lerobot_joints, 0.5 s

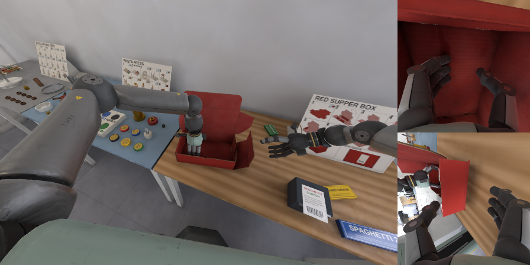R joints 99 70 -119 98 -32 40 -143, 535 -259 123, 12 78 -61, 13 -62 -77, 97, tips 0 -58 145, 23 57 146, 0 57 146, -23 58 146. L joints 93 21 -110 94 -68 -7 -18, 559 87 26, 16 0 -99, 99 -1 16, 50, tips 0 34 145, 23 -33 147, 0 -33 147, -23 -34 146. Torso joints 683. Base. Camera 129 9 628, 66 10 -74, 14 -99 0
{"right_j1.pos": 99.2, "right_j2.pos": 69.8, "right_j3.pos": -118.9, "right_j4.pos": 97.6, "right_j5.pos": -32.4, "right_j6.pos": 40.3, "right_j7.pos": -143.3, "right_grip.pos": 77, "right_thumb_x.pos": 0.0, "right_thumb_y.pos": -57.9, "right_thumb_z.pos": 145.0, "right_index_x.pos": 23.0, "right_index_y.pos": 56.7, "right_index_z.pos": 146.4, "right_middle_x.pos": 0.0, "right_middle_y.pos": 56.9, "right_middle_z.pos": 146.3, "right_ring_x.pos": -23.0, "right_ring_y.pos": 57.6, "right_ring_z.pos": 146.4, "left_j1.pos": 93.0, "left_j2.pos": 21.0, "left_j3.pos": -110.1, "left_j4.pos": 93.7, "left_j5.pos": -68.1, "left_j6.pos": -7.3, "left_j7.pos": -18.5, "left_grip.pos": 39, "left_thumb_x.pos": 0.0, "left_thumb_y.pos": 34.4, "left_thumb_z.pos": 145.2, "left_index_x.pos": 23.0, "left_index_y.pos": -33.0, "left_index_z.pos": 146.7, "left_middle_x.pos": 0.0, "left_middle_y.pos": -32.8, "left_middle_z.pos": 146.6, "left_ring_x.pos": -23.0, "left_ring_y.pos": -33.6, "left_ring_z.pos": 146.3, "t1.pos": 683.3, "forward.pos": 0.0, "left.pos": 0.0, "turn_left.pos": 0.0}

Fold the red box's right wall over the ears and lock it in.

{"right_j1.pos": 91.6, "right_j2.pos": 68.5, "right_j3.pos": -118.1, "right_j4.pos": 93.4, "right_j5.pos": -24.2, "right_j6.pos": 45.5, "right_j7.pos": -144.0, "right_grip.pos": 77, "right_thumb_x.pos": 0.0, "right_thumb_y.pos": -58.2, "right_thumb_z.pos": 145.0, "right_index_x.pos": 23.0, "right_index_y.pos": 56.9, "right_index_z.pos": 146.9, "right_middle_x.pos": 0.0, "right_middle_y.pos": 57.7, "right_middle_z.pos": 146.5, "right_ring_x.pos": -23.0, "right_ring_y.pos": 56.2, "right_ring_z.pos": 146.6, "left_j1.pos": 91.8, "left_j2.pos": 21.0, "left_j3.pos": -111.0, "left_j4.pos": 94.1, "left_j5.pos": -66.7, "left_j6.pos": -9.6, "left_j7.pos": -18.3, "left_grip.pos": 42, "left_thumb_x.pos": 0.0, "left_thumb_y.pos": 34.8, "left_thumb_z.pos": 145.2, "left_index_x.pos": 23.0, "left_index_y.pos": -37.9, "left_index_z.pos": 148.0, "left_middle_x.pos": 0.0, "left_middle_y.pos": -35.8, "left_middle_z.pos": 147.6, "left_ring_x.pos": -23.0, "left_ring_y.pos": -48.7, "left_ring_z.pos": 148.3, "t1.pos": 682.3, "forward.pos": 0.0, "left.pos": 0.0, "turn_left.pos": 0.0}
